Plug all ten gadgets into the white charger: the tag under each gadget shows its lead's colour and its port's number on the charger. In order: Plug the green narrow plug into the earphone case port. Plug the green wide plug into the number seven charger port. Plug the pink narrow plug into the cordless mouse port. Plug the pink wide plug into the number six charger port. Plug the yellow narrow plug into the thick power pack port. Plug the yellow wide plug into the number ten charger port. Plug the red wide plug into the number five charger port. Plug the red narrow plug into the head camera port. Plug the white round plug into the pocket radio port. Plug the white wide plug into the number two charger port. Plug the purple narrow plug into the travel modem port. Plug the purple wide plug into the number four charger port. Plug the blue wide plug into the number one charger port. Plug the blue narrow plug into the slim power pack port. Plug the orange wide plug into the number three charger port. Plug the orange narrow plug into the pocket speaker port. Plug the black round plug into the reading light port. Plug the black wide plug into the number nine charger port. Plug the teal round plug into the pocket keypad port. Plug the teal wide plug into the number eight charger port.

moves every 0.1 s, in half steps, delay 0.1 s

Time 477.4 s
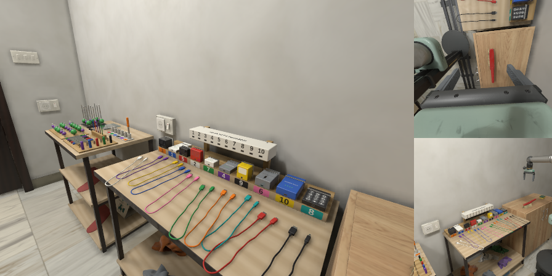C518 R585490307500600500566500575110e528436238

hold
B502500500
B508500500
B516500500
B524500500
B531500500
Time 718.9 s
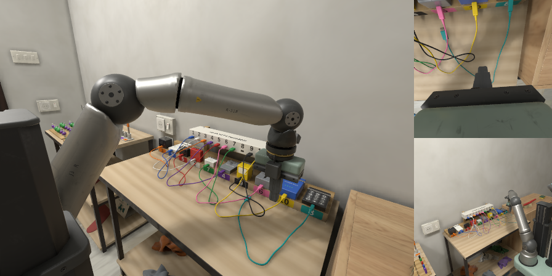C518 R543575357502600501576500435000e452507344

R473494494
hold
hold
hold
hold
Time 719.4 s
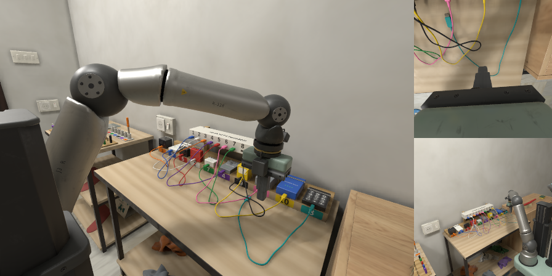C518 R538574355500600500576500435000e449505343

hold
R498500518
R498502538
R500502559505498495500
R499502573513498488500
R497502585520496484500
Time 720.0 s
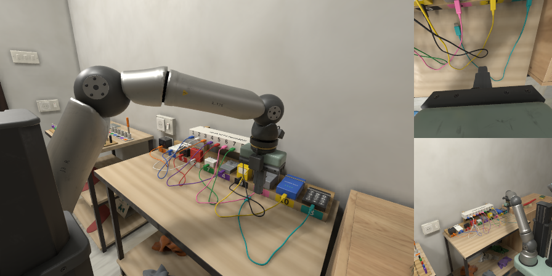C518 R538574368504600505577500436000e447505346

R498508589524494481500
R500518588527494479500
R500530578524494481500
R500546549519496486500
R502556519514498491500
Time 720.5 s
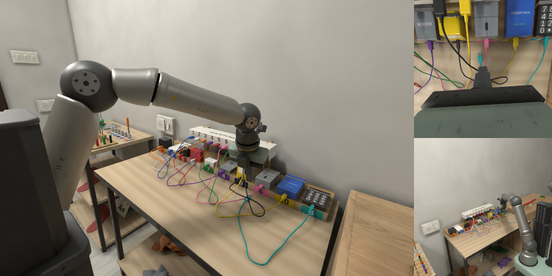C518 R537582389520594527580500440000e443503345

R503548505
R503532505502500498500
R502516502500500498500
hold
hold
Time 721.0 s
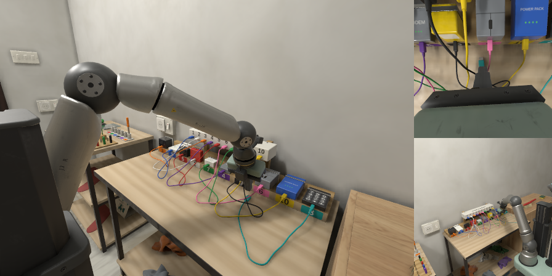C518 R538589390523593530580500440000e444504346

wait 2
R503508513
R507520524
R506532522
R502536511
R498532500
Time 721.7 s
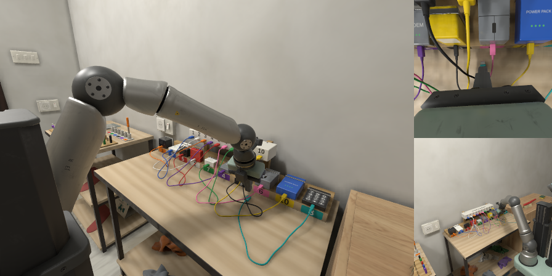C518 R539594393522593530580500440000e447506349

R496522491500500500529
R496510491
hold
hold
R500502500
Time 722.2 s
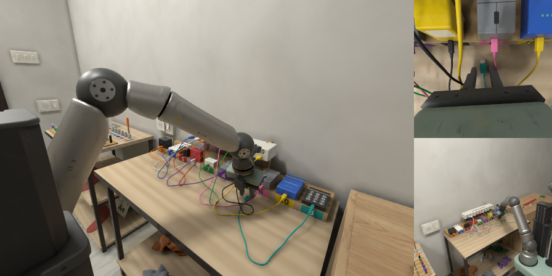C518 R538598392522593530580500440029e447506349

R502514500
R500526498
R500520498
hold
hold
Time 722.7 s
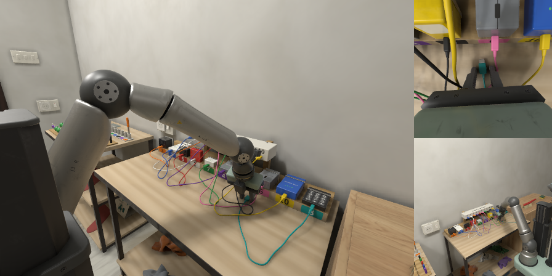C518 R539602392522593530580500440029e448507350

R500502500500500500471
hold
hold
R502502500
R497494495
R491480486
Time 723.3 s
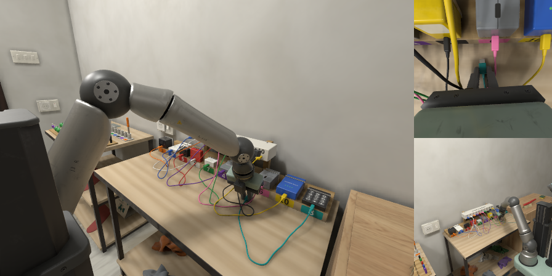C518 R538601392522593530580500440016e448507349

R484470480
R482472478
R486480481
hold
hold
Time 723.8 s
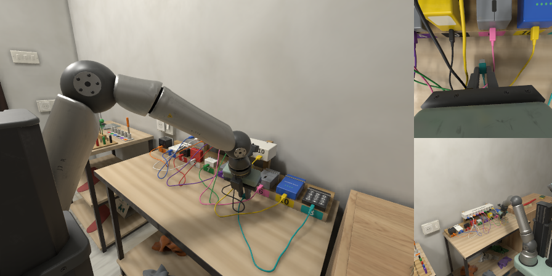C518 R535596387522593530580500440016e443503345

R500500500
hold
hold
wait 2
R494486491
R485470483
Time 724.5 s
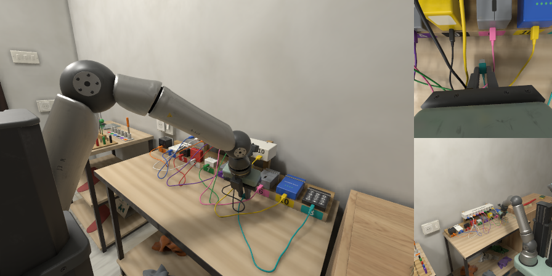C518 R535595387522593530580500440016e443503344

R482448480500502500500
R482434488
R484428519500504500500
R489430553
R490440576500504500500
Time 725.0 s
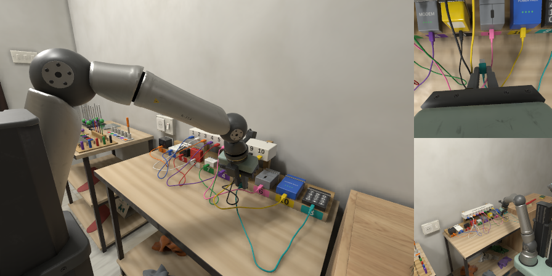C518 R530579387523593529579500438016e435499339

R491452584502504500500
R491466592502504500500
R495478593500504500500
R503490582
R512498568
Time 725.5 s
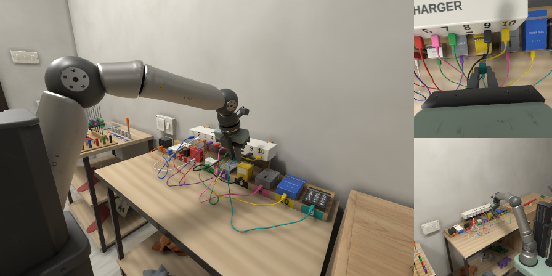C518 R528569411524593528576500435016e437504351

R515502546
R515504528
R510502512
hold
hold
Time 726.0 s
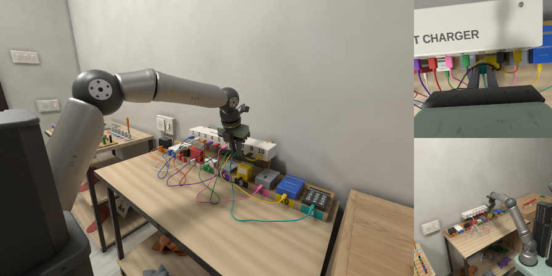C518 R532569420524593528576500435016e441507356

hold
hold
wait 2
R490500488500502502500
R479502475495502503500
R476504468487500512500
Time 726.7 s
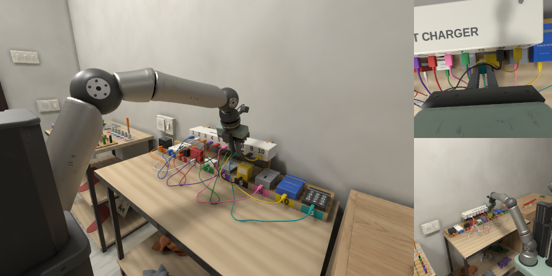C518 R529569417524593527576500435016e439506354

R478508469478500520500
R482510470473500523500
R483508472473500523500
R485508472475500523500
R485510474475500521500
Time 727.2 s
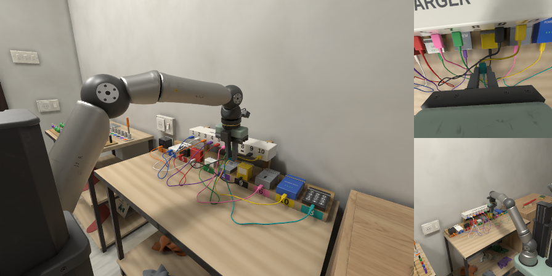C518 R524571409503600505576500435016e444511360

R483512474473500521500
R481510472475500521500
R483508474482500517500
R486506479490500510500
R492504488495500505500
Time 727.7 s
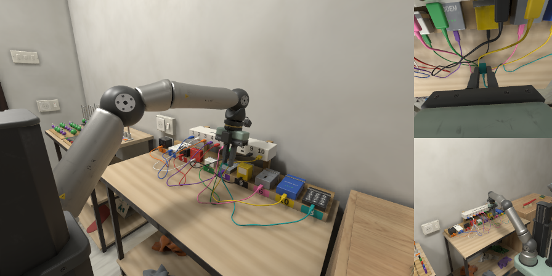C518 R519574402487598486576500435016e449516364

R499502496498500502500
hold
hold
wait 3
R501480504507500495500
R502462509515500489500
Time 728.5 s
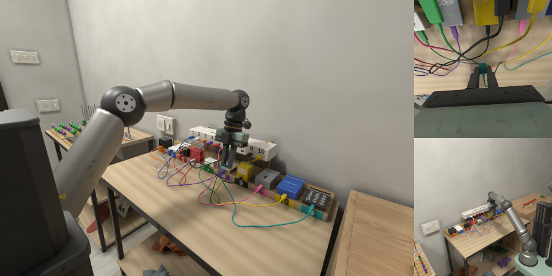C518 R519572402488598487576501435016e449515364

R505460515520500482500
R510466522525500477500
R515474528530500475500
R521484529530500475500
R521494535528500475500
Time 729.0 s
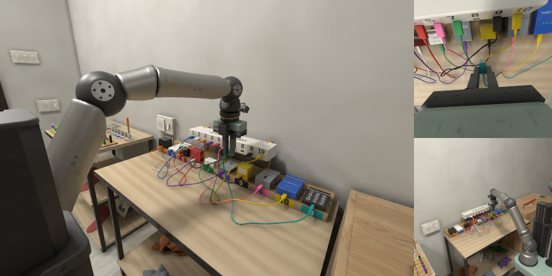C518 R523564408508599511576501435016e440507355

R523498537528500475500
R528512541522500480500
R532524541517500485500
R528524534
R518518522
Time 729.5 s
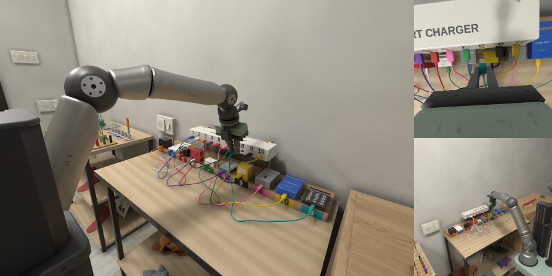C518 R530568418524593528576500435016e439506355

R510510512
hold
R500500500
hold
hold
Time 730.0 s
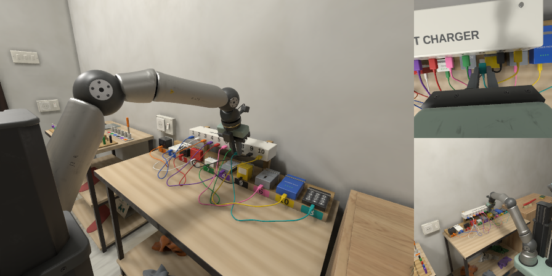C518 R531569420524593528576500435016e441507356

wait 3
R505500503
R511500506
R512502509
R510500510
R510500512
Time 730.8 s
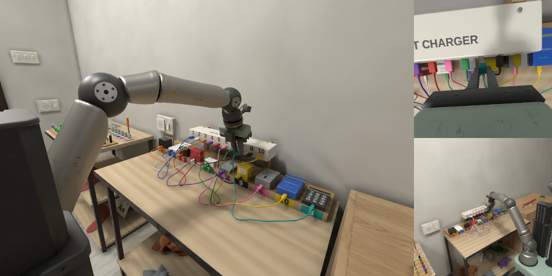C518 R534569422524593528576500435016e443509358

R510500512502498498500
R512500513
R513500515503500496500
R513500517505502495500
R511498515507500493500
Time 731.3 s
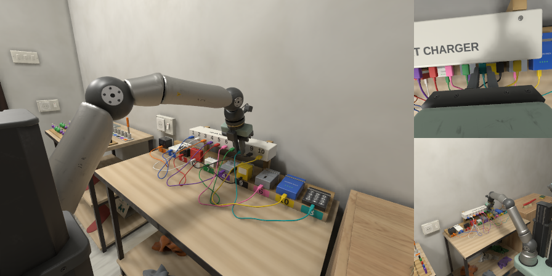C518 R535569424524593528576500435016e444511360

R513498515505500495500
R511500515502500498500
R508500510
R505500505
R502500502503498496500
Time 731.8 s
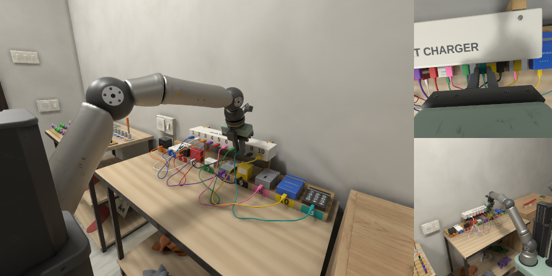C518 R535569424524593529576501435016e444510359

R498500500500500498500
hold
hold
hold
R498500498500498502511
hold
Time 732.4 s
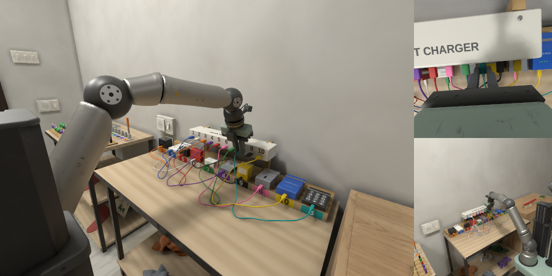C518 R535569424525593529576500435021e444510359

R498496498500500500500
R495484495
R489468485500500500529
R475456470502500498500
R462448457503500496505
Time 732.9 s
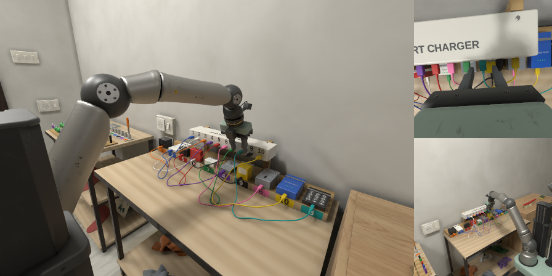C518 R533564421524593529576500435056e441507355

R451440449505500495500
R448436444507500495500
R447434442507500493500
R448434446507500493500
R446434444507500493500
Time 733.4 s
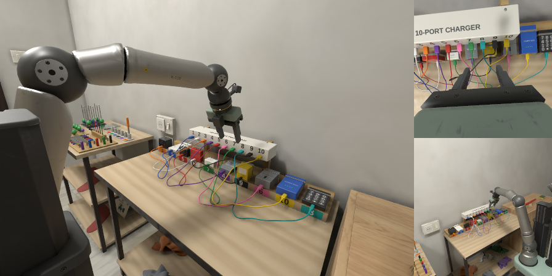C518 R519547406530589535576500435060e426496333

R446436444507500493500
R446436444507500493500
R448438444505500495500
R453446451505500497500
R461456459
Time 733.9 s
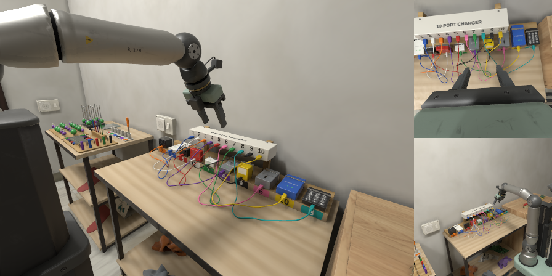C518 R505529391535584541576500435060e416493306

R471468472
R481480482500500500500
R491490492
R498496498
hold
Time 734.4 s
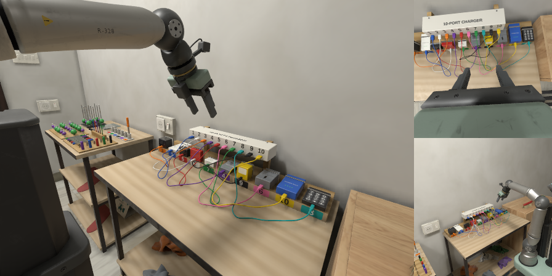C518 R499523385536584542576500435060e414494300

hold
hold
hold
hold
hold
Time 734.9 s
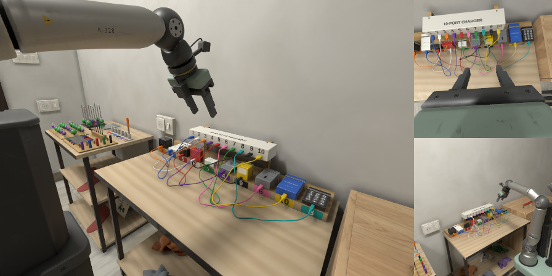C518 R499523385535584542576500435060e414494300

hold
hold
hold
hold
hold
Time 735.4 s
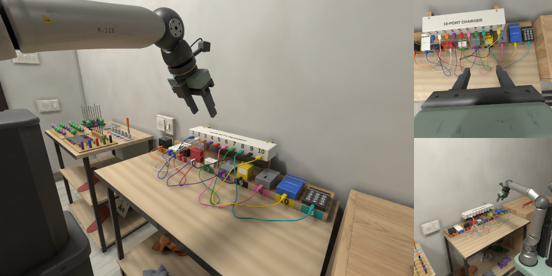C518 R499523385535584542576500435060e414494300

done
